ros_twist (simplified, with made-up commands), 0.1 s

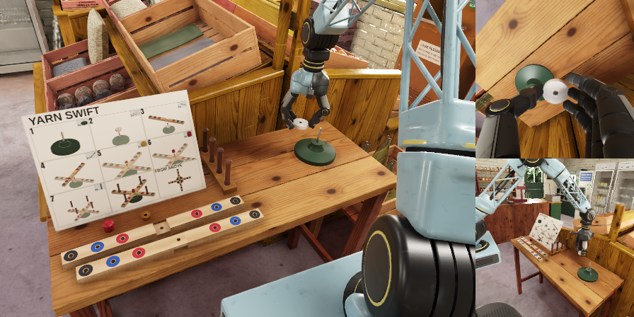R 704 -236 158, 0 0 -100, 57 82 0, 46, tips 0 -34 175, 30 30 178, 0 35 178, -30 29 177. Base. Camera -56 326 705, 72 -33 -62, -37 -93 6

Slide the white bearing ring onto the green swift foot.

twist: {linear: {x: 0.047, y: -0.221, z: -0.003}, angular: {x: 0.02, y: 0.01, z: -0.21}}
gripper: {position: 0.031}
thumb: {thumb_x: 0.000, thumb_y: 0.000, thumb_z: 0.000}
index: {index_x: 0.000, index_y: 0.000, index_z: 0.000}
middle: {middle_x: 0.000, middle_y: 0.000, middle_z: 0.000}
ring: {ring_x: 0.000, ring_y: 0.000, ring_z: 0.000}
cmd_vel: {linear: {x: 0.000, y: 0.000}, angular: {z: 0.00}}
